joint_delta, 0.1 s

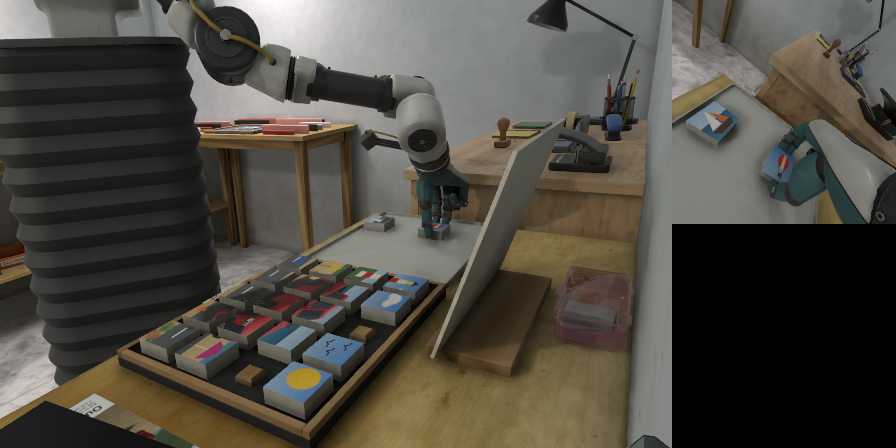R joints 31 18 45 51 -58 -67, 536 -320 26, 2 1 -100, 76 65 2, 46, tips 15 16 124, 23 77 126, 6 77 126, -10 40 66, -21 39 59. Torso joints 451. Base. Camera 120 -1061 292, 28 91 -29, 95 -31 -5

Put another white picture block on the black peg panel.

R492500519496494511482t501507499i500494499m500496499r500500500l500500500 B500500500
